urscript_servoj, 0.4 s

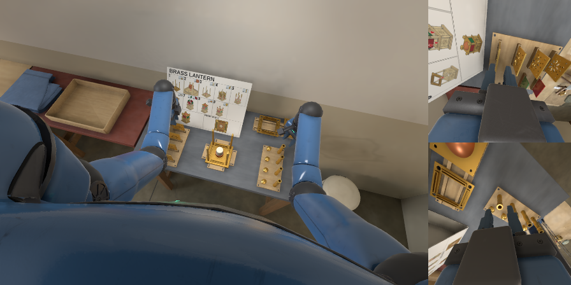R joints 0 23 71 0 -94 45, 576 -214 143, 0 0 -100, -71 -71 0, 34. L joints 15 23 69 0 -92 -105, 554 346 125, -1 0 -100, -100 0 1, 22. Torso joints 815. Base. Camera 91 16 940, 43 12 -89, 26 -97 0
servoj([-0.0040, 0.4046, 1.2411, -0.0004, -1.6467, 0.7873]) # right
rq_move(164) # right
servoj([0.2666, 0.3954, 1.2000, -0.0024, -1.6003, -1.8356]) # left
rq_move(196) # left
set_torso([0.815])
set_base([0.000, 0.000, 0.0000])

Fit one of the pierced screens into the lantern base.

servoj([-0.0039, 0.4056, 1.2386, -0.0002, -1.6461, 0.7872]) # right
servoj([0.2614, 0.4319, 1.1072, -0.0021, -1.5409, -1.8299]) # left
set_base([0.000, 0.000, 0.0001])
